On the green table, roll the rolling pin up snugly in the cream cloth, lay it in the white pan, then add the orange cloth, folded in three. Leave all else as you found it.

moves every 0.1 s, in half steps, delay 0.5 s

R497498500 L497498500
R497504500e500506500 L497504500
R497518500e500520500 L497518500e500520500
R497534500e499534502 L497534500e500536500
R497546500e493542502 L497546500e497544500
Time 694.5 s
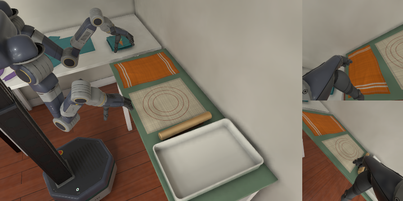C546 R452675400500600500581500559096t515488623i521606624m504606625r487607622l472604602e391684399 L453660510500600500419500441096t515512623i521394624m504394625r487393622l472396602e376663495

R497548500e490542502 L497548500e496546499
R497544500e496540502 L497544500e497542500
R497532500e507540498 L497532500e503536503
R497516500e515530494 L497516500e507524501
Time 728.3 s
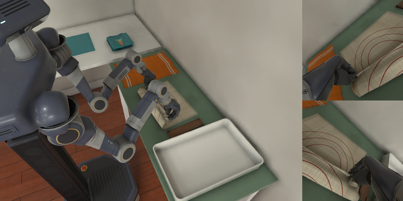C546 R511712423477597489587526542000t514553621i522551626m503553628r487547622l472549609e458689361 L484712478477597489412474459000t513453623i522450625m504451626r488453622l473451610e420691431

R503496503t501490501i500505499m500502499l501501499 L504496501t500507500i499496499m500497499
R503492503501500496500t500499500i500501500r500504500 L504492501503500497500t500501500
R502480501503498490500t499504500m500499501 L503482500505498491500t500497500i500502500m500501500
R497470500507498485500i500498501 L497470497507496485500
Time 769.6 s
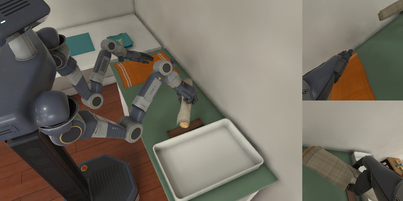C546 R536689422502600500595498469031t512519624i520564626m510565626r490543556l478542551e467678377 L471690500513599505409514462029t555396574i527357597m505347602r483355597l460377585e410695442

R511498432500536500500e515496484
R510496433500536500500
R508498432499536502500
R510498433499536502500
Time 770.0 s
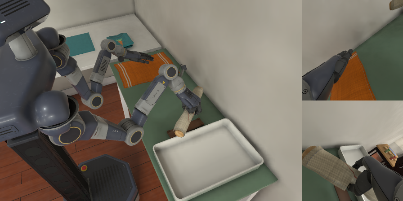C546 R539689407501600501583499444031t512519624i520564626m510565626r490543556l478542551e467679374 L471690499513599505409514462029t555396574i527357597m505347602r483355597l460377585e410695442

R510502436500536500500
R508512442500532500500
R506518451500524500500
R501520467500516500500
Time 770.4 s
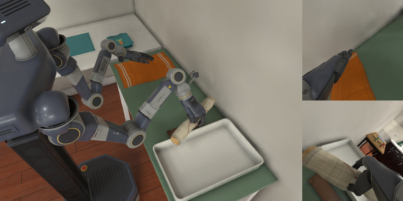C546 R541689392501600500564500423031t512519624i520564626m510565626r490543556l478542551e470678371 L471690499513599505409514462029t555396574i527357597m505347602r483355597l460377585e410696442

R498516483500510500500
R498508493
hold
hold
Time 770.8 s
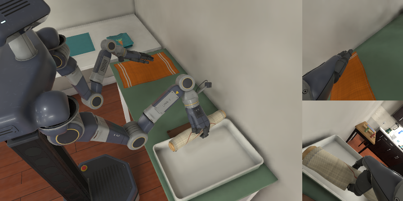C546 R544690380501600500545500411031t512519624i520564626m510565626r490543556l478542551e472677369 L471690499513599505409514462029t555396574i527357597m505347602r483355597l460377585e410696442

hold
hold
R498496499
R500498497
